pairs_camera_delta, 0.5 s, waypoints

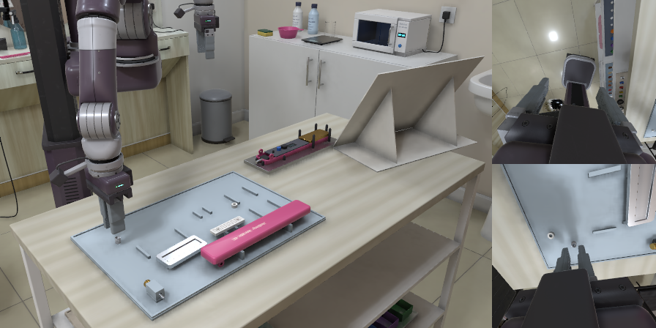R -268 121 943, 0 90 44, 68 32 -66, 18. L -136 -377 1559, 0 90 43, 34 41 -85, 94. Base. Camera 572, 0 -90 -43

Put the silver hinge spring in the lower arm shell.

R: position x=+3 y=+28 z=+17 rotation rx=-0.2 ry=-0.3 rz=+0.5 | L: position x=+0 y=+0 z=+0 | base forward=+0 left=+0 turn_left=+0.0
